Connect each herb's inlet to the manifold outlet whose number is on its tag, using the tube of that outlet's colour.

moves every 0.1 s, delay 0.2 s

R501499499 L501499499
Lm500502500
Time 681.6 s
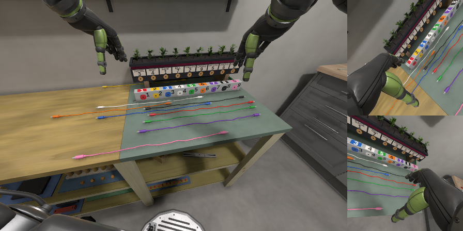C542 R551534341500600500519500598096t515488623i521606624m504606625r487607622l472604602e603518275 L451534348501600499482499402096t515512623i521394624m504394625r487393622l472396602e393503272

Li498500500m500519499r500511501l500502501
R500499498 L500498498i496500500m500544485r500542494l502524507
Li495500500m501555462r502564467l506554496
Lm502542456r503552448l507561468
Li498500500m502518468r502524456l504538454
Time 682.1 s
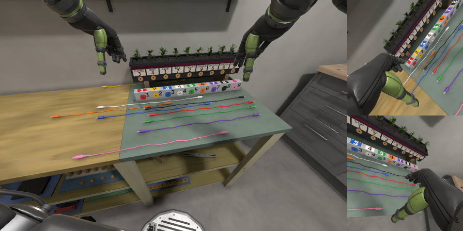C542 R551534341500600500519500598096t515488623i521606624m504606625r487607622l472604602e603518275 L451534348501600499482499402081t515512623i517394624m504438610r488436614l474422609e393503272

Lm501504487l502512463
Lm501501494r500500495l500500483
Lm500500496r500499495l501500494
Rm500498500 Lr500499496
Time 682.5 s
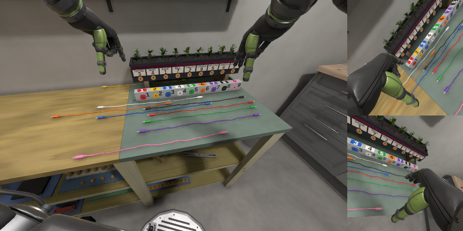C542 R551534341500600500519500598096t515488623i521606624m504606625r487607622l472604602e603518275 L451534348501600499482499402072t515512623i516395624m506456578r490461570l479461562e393503272

Ri498500500m500481499r500489501l500498501 Lm500500498
Ri496500500m500456485r500458494l502476507
Ri495500500m502445462r502436467l506446496
Rm502458456r503449447l507439468
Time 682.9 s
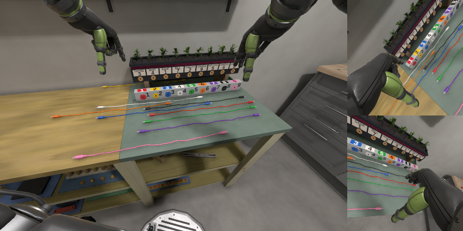C542 R550534341500600500519500598092t515488623i519606624m504585623r487591622l472598605e603518275 L451534348501600499482499402072t515512623i516395624m506456574r490460567l479461559e393503272

Ri498500500m502482468r502476456l504462454
Rl502488463
Rm500499494l500500483
Rm500500496r500501495l501500494
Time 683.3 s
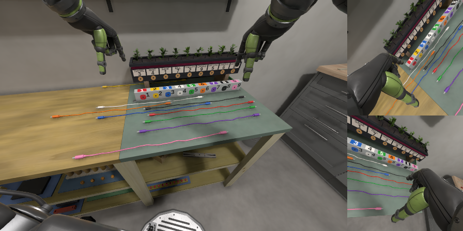C542 R551534341500600500519500598072t515488623i516605624m506544579r490540571l478539565e603518275 L451534348501600499482499402072t515512623i516395624m506456574r490460567l479461559e393503272

R501496499r500500498 L501496499
R501490499r500500498e500491500 L501490499e500491500
R500482498r500500499e500482500 L501482498e499483500
R500475498e500477500 L500475498e500478500
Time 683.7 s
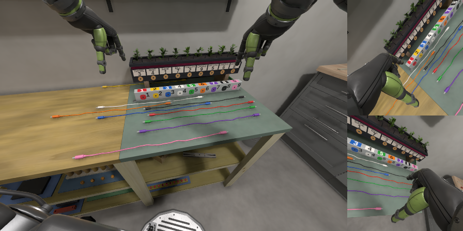C542 R551533341500600500519500598072t515488623i516605624m506544575r490540568l479539560e602517275 L451533349501600499482499402072t515512623i516395624m506456574r490460567l479461559e393502272

R501474498e499477500 L500474498e501477499
R500474499e499478500 L501474499e502477500
R500478499e500479500 L501478499e501479500
R501480499e501480500 L500480499e500480500
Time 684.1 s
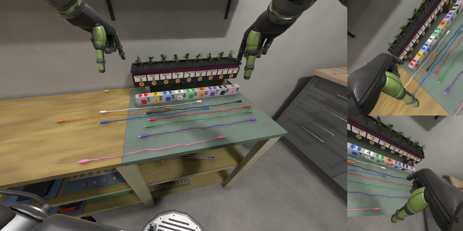C542 R550532341500600500519500598072t515488623i516605624m506544575r490540567l479539559e602517275 L451532348501600499482499402072t515512623i516395624m506456574r490460567l479461559e394502271

R501482499e501482500 L500481498e499481500
R501485498e502483500 L501485498e498483501
Re502491500 L501492498e498490501
hold
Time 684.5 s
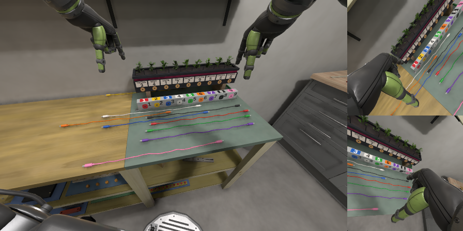C542 R551533341500600500519500598072t515488623i516605624m506544575r490540567l479539559e602517275 L451533348501600499482499402072t515512623i516395624m506456574r490460567l479461559e393503271

hold
R500498499
hold
hold
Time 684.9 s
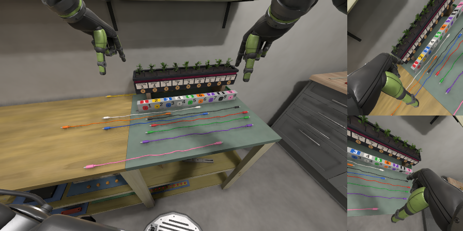C542 R551534341500600500519500598072t515488623i516605624m506544575r490540567l479539559e603518275 L451534348501600499482499402072t515512623i516395624m506456574r490460567l479461559e393503271

L499498499
L494498500501498499500
L488497501502496498500
L481497501503495498500
L475497500503493497500e488508488
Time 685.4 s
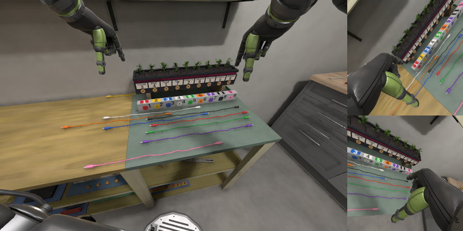C542 R550534341500600500519500598072t515488623i516605624m506544575r490540567l479539559e603518275 L449533349501600500483500401072t515512623i516395624m506456574r490460567l479461559e391504270

L470498500503492495500e486510485
L467499501504491494500e483515485
L464502501504489494500e481520486
L461505501504489493500e480524485
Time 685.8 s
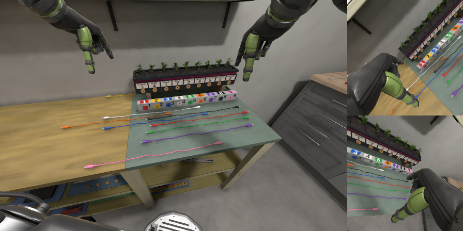C542 R550534341500600500519500598072t515488623i516605624m506544575r490540567l479539559e603518275 L437533350508600505494506400072t515512623i516395624m506456574r490460567l479461559e385509264

L462508501504489491500e479529486
L465512501504490490500e480532488
L470516502504491490500e482536491
L477519504504492490500e484540496
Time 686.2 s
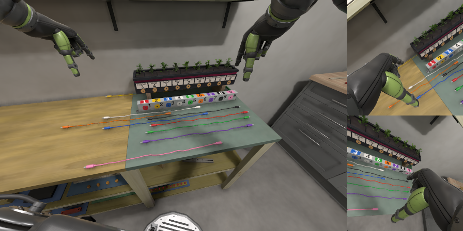C542 R551534341500600500519500598072t515488623i516605624m506544575r490540567l479539559e603518275 L419537351521597515514512402072t515512623i516395624m506456574r490460567l479461559e376522259

L484523506503493489500e487541500
L494524509503495488500e491542506
L506525512503498488500e494545512
L517523514503500490500e499542519
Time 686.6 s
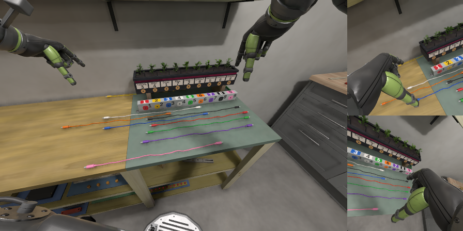C542 R551534341500600500519500598072t515488623i516605624m506544575r490540567l479539559e603518275 L412547355535591523526514405072t515512623i516395624m506456574r490460567l479461559e370540259

Re500500500 L528520516503502491500e504538524
L537519516503504492500e508534528
L546516516502505494500e511529532
L548518513499505497500e515521534
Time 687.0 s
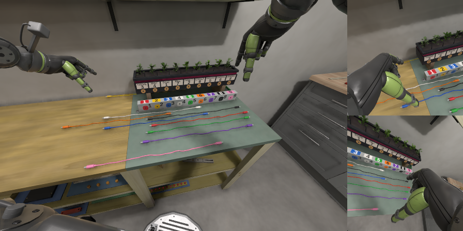C542 R551534341500600500519500598072t515488623i516605624m506544575r490540567l479539559e603518275 L421555361547584525526514405072t515512623i516395624m506456574r490460567l479461559e371558269

L547518509497505500500e516513533
L543521505496504502500e515506528
L538523501495503504500e514503524
L532523499494502506500e513500521
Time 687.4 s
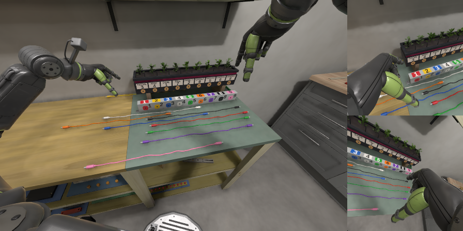C542 R551534341500600500519500598072t515488623i516605624m506544575r490540567l479539559e603518275 L444565366552584518519510402072t515512623i516395624m506456574r490460567l479461559e378564283

L526523498494502508500e512496519
L522522497495502508500e513496518
L519519497496501508500e512496516
L516516496496500508500e510493514
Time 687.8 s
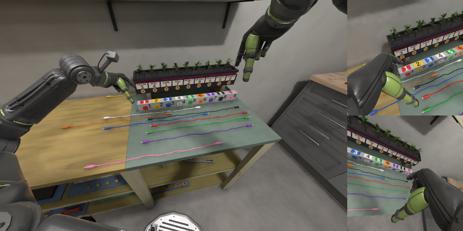C542 R551534341500600500519500598072t515488623i516605624m506544575r490540567l479539559e603518275 L454575366544589510515504401072t515512623i516395624m506456574r490460567l479461559e383563292

L513513496497500508500e510492513
L511510497498500507500e507494510
L508508497499500506500e506494508
L506507497499500505500e506496507
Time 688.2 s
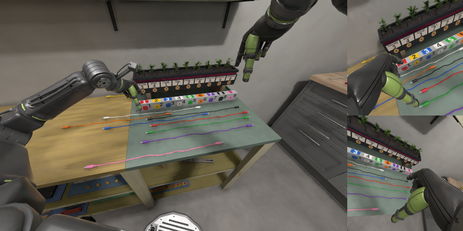C542 R550534341500600500519500598072t515488623i516605624m506544575r490540567l479539559e603518275 L460583365533594505514500401072t515512623i516395624m506456574r490460567l479461559e387561297

L504503498500500504500e506496506
L503502499500500503500e505497505
L502501499e502499502
L501500498
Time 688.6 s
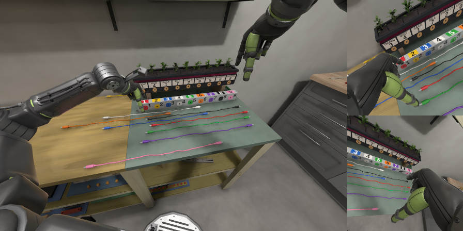C542 R550534341500600500519500598072t515488623i516605624m506544575r490540567l479539559e603518275 L462586364526596504514500401072t515512623i516395624m506456574r490460567l479461559e389559299

hold
hold
hold
hold
